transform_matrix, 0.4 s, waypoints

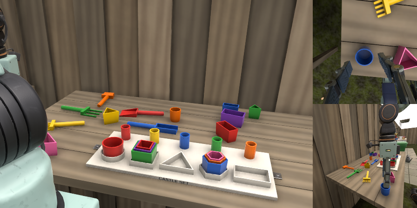R 376 323 851, 0 1 -100, 36 -93 -1, 66. Base. Camera -196 -270 1202, 89 23 -39, 26 -97 1
matrix: 0.935 0.355 -0.002 0.376 0.355 -0.935 0.008 0.323 0.000 -0.008 -1.000 0.851; gripper: 0.066
base: 0.000 0.000 0.000

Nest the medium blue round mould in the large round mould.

matrix: 0.942 0.335 -0.003 0.376 0.335 -0.942 -0.002 0.324 -0.003 0.000 -1.000 0.822
